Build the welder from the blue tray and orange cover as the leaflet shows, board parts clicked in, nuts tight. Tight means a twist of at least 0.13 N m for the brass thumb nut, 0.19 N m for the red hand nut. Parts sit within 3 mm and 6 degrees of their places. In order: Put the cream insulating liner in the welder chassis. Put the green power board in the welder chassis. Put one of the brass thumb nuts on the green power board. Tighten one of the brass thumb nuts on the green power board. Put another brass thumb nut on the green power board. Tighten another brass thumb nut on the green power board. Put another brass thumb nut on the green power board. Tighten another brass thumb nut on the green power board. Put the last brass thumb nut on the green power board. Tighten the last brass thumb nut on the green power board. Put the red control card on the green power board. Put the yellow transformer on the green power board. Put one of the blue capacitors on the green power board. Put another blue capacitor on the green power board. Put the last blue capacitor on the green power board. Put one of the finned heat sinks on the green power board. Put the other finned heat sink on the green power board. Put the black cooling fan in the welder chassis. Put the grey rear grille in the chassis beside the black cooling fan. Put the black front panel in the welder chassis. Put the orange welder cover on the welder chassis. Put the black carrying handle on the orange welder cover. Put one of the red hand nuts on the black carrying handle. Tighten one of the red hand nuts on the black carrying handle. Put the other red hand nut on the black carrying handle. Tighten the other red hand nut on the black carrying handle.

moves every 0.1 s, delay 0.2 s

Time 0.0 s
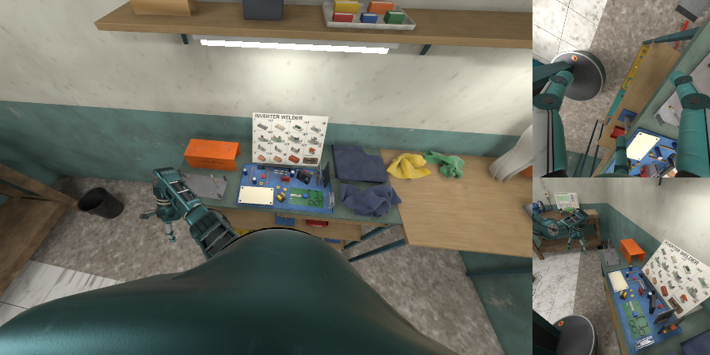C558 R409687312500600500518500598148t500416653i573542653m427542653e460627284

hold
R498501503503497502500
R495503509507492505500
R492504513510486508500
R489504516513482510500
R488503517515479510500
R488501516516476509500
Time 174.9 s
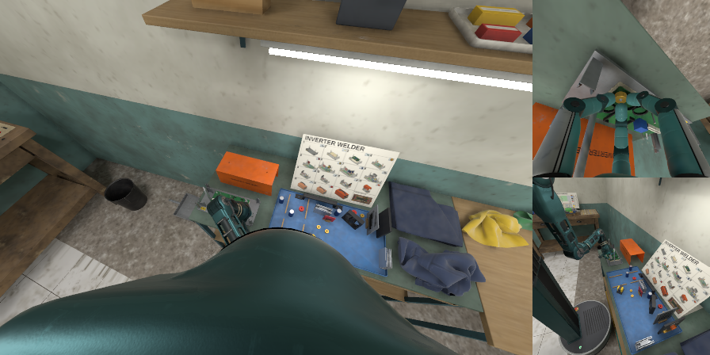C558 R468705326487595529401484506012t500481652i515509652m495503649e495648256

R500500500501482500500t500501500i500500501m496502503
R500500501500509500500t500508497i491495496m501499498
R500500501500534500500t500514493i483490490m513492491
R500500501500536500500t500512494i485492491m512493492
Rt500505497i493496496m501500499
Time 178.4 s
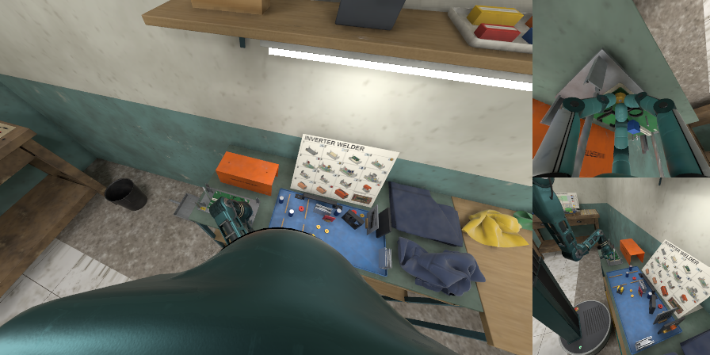C558 R467705326485595528401484500007t500482651i512507650m497502648e496649254

R500501499499466500500t500498502i505503503m486508505
R500500500500464500500t500503499i496498499m501499501
R500500500501482499500t500512494i486492492m513492493
R499500501501508500500t500517491i479488487m523487486
R499501501500533500500t500513493i484491490m514492491
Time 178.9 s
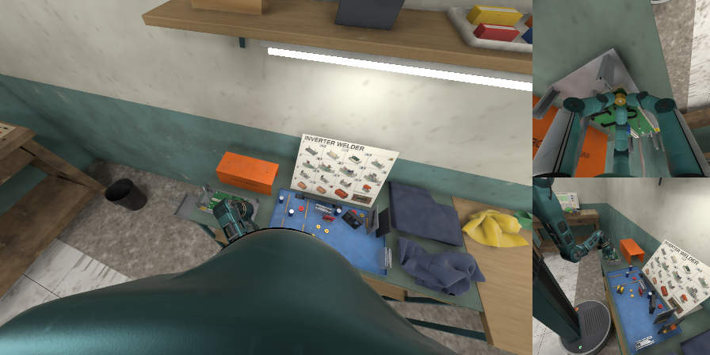C558 R467705325477595521406484471014t500481652i514508651m491505651e497649252

R500501501500536500500t500507497i493496496m504498497
Rt500501500i501501501m497502502
R501501500499492500500t500499500i502501501m496502502
R500501500499467500500t500499500i503501501m495503502
R500501500500464500500t500504500i502501502m487507505
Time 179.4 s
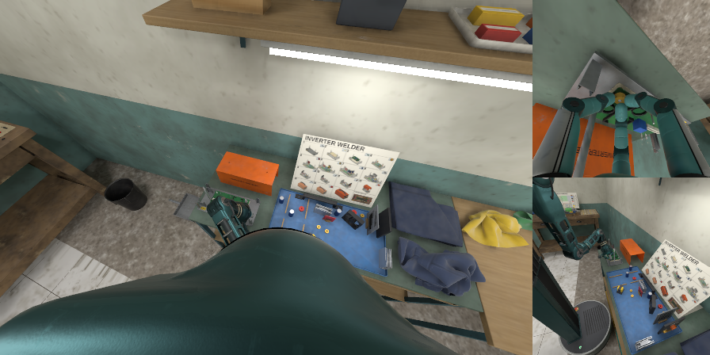C558 R468705326487595529401484506010t500480652i513508651m496502648e495648255

Rt500504499i498499499m499501501
R500500500500508500500t500507497i493496497m506497498
R499501501500533500500t500507497i491495496m511494496
R500500501500535500500t500503499i496498499m502499499
R500500500500517499500t500499501i501501501m495503502
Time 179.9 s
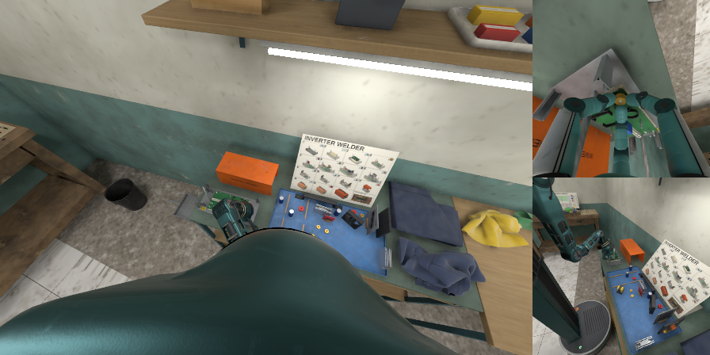C558 R467705325479595523404484477013t500481652i514508651m491505651e497649252

R500500500500492500500t500498500i502501500m494503501
R499500500500467500500t500498500i503502500m494503501
R500500500500464500500t500502500i499500500m499501500
hold
R500500500500509500500
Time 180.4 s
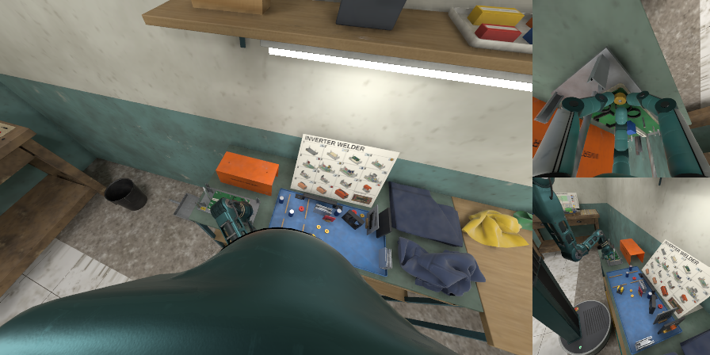C558 R467705325479595523404484478019t500479653i516509652m488507651e497649253

R499500500500534500500t500502499
R500500500500535500500m499501501
R500500500500517500500t500501499i501500500m497502501
R500500500500491500500t500500499i502501500m495503501
R499500499500466500500t500499500i502501500m495503501
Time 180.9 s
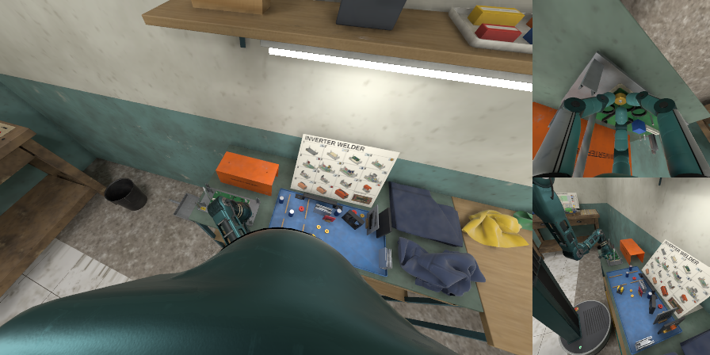C558 R468705325487595529402484507017t500481653i515509652m488507652e495648255

R500500499500465500500t500504499i496498499m504498499
R500500500500483500500t500511496i488493494m513492494
R500500500500509500500t500519491i478488487m523487486
R499500501500533500500t500519490i478487486m521488486
R499500501500535500500t500509496i489494494m506496496
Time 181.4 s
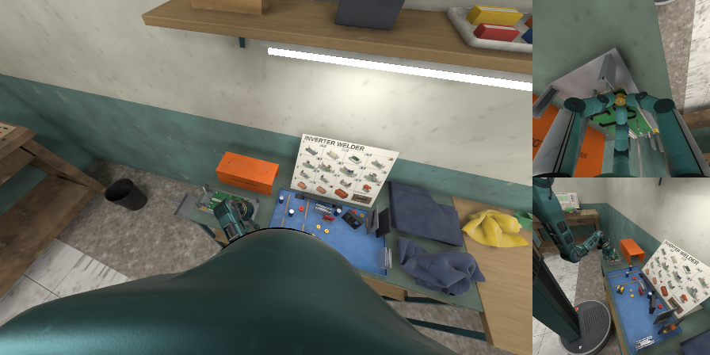C558 R467705325478595522405484473012t500482652i513508651m492505650e497649251

R500500500500518499500t500499500i501500500m494503503
R500500500500492500500t500498500i502501500m493504503
R499500500500466500500t500498500i502501500m492504503
R500500500500465500500t500502499i500500501m495503503
R500500500500483500500t500509497i492495497m506497498
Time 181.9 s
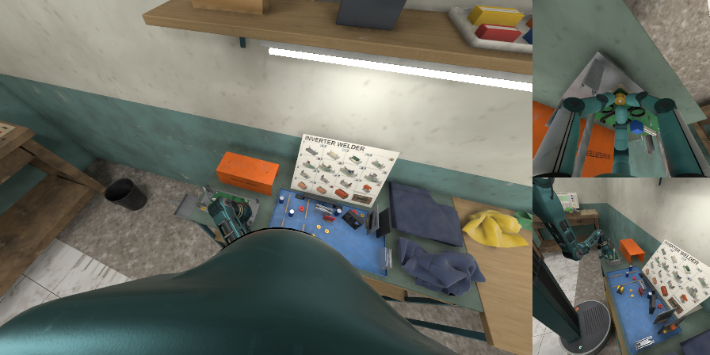C558 R468705325485595528401484501013t500480652i514508652m493504649e495649255

R500500500500509500500t500517492i481489489m517490490
R500500500500534500500t500524487i473484480m526485481
R500500501500536500500t500511495i486492492m509495494
Rt500499500i501501500m494504503
R500500499500491500500t500498501i502501501m492505504
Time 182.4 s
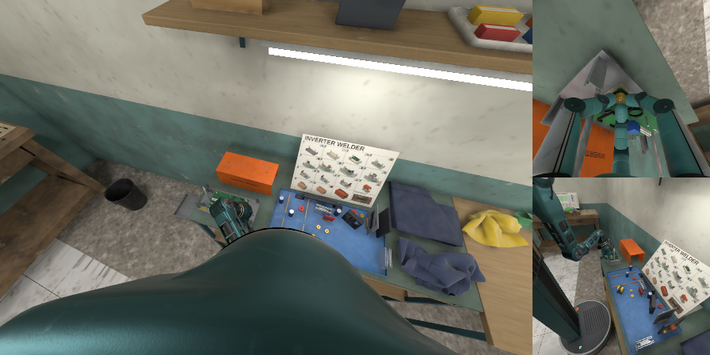C558 R467705326485595528401484500008t500482652i513507651m496502647e496649254

R500500499500466500500t500498500i502501500
R500500500500465500500t500504498i496498498m499500501
R500500500500483500500t500510496i489494495m508495496
R499500500500509500500t500516493i482489489m516491490
R499500501500534500500t500517492i479488487m517490489
